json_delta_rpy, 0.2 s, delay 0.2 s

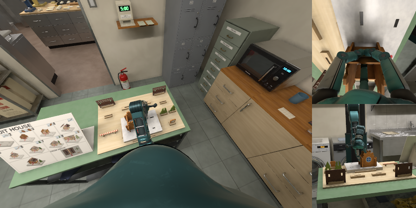R 473 93 91, 1 8 -100, -97 24 1, 3, tips 0 -7 151, 6 3 151, -13 8 153. Base. Camera 103 -1 759, 59 -1 -81, -2 -100 0

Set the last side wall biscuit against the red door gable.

{"arm": {"position": {"x": 0.1, "y": 0.0, "z": -3.5}, "grip": 0.00}}
